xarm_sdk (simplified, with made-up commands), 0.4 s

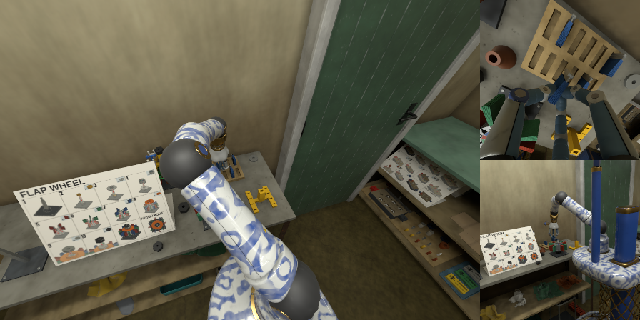R 598 49 113, 15 1 -99, 2 -100 -1, 6, tips 0 -15 145, 6 7 143, -7 7 143. Base. Camera 18 127 748, 67 -21 -72, -30 -96 0
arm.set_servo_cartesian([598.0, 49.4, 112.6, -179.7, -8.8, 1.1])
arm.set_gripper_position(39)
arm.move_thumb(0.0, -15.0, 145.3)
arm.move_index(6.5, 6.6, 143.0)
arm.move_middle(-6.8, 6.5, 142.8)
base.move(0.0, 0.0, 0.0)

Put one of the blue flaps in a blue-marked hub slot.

arm.set_servo_cartesian([513.9, 82.3, 173.6, -178.3, -8.6, -8.0])
arm.set_gripper_position(0)
arm.move_thumb(0.0, 0.2, 137.5)
arm.move_index(1.3, -6.3, 137.6)
arm.move_middle(-1.9, -5.2, 137.4)
